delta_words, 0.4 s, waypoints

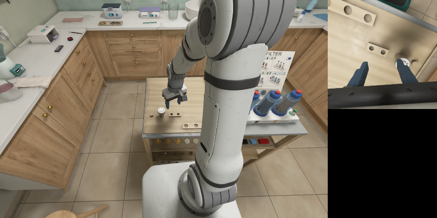R 51 577 472, 0 100 3, -89 1 -46, 60. Base. Camera 703, 0 80 61, 100 0 0

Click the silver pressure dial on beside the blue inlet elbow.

R left 63 down 21 away 4 tipnear 2 ccw 10 B500500500
